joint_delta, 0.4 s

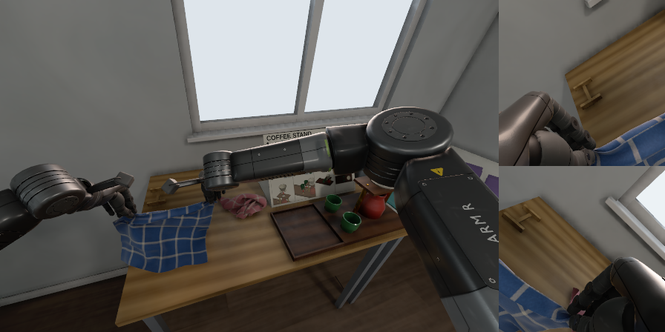R joints 114 13 -111 95 62 -58 81, 557 41 953, 12 1 -99, 96 25 12, 0, tips 15 40 124, 23 51 126, 3 46 125, -12 47 122, -28 49 109. L joints 72 59 -57 114 53 -79 60, 529 259 956, 8 -12 -99, -99 -14 -6, 0, tips 14 -39 125, 22 -51 126, 5 -51 125, -13 -47 121, -28 -49 109. Torso joints 244. Base. Camera 127 -11 1352, 82 -13 -55, -14 -99 1

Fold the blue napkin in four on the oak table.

R523483526394563532381501t504528487i496482491m502494496r500500500l500500500 L567457521391550496431500t504469485i497519492m500508496r500500500l500500500 B500500500
